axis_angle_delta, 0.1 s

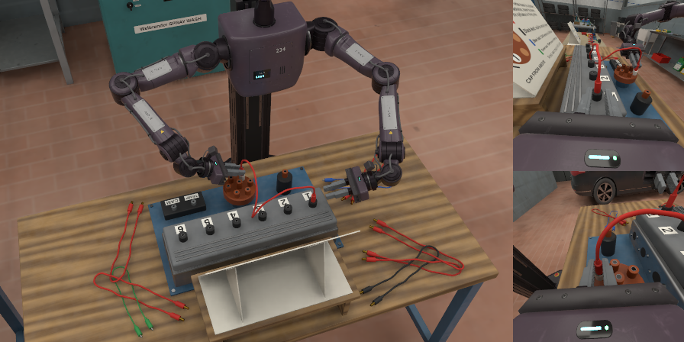R 409 -204 124, 0 90 -43, 100 0 1, 14. L 631 28 177, -17 -95 -27, -98 17 0, 23. Base. Camera 1624 -561 1590, -62 21 -76, 32 95 1

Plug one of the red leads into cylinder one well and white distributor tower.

right position: 0.0 0.1 -1.1; rotation: -0.86 0.41 -0.30 0.8; gripper: 0.0
left position: 0.5 2.5 0.6; rotation: -0.48 0.32 -0.81 0.2
base: 0.0 0.0 0.0
